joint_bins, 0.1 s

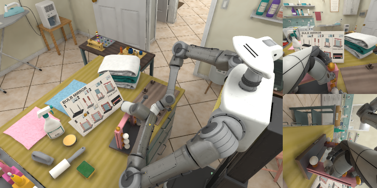R joints 73 36 -121 109 -39 -45 59, 534 38 120, 81 14 -57, -18 98 0, 22, tips 15 32 134, 25 70 135, 5 70 135, -11 47 60. L joints 37 44 -59 125 16 -66 102, 589 51 210, 8 -54 -84, -99 -13 -2, 23, tips 15 -31 134, 26 -71 135, 5 -71 135, -12 -47 59. Torso joints 892. Base. Camera 157 669 1120, 35 -60 -72, -87 -50 -1

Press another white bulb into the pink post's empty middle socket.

128 128 128 128 128 128 128 19 128 128 128 128 128 128 128 128 128 128 128 128 128 128 128 128 128 128 128 21 128 128 128 128 128 128 128 128 128 128 128 128 128 128 128 128
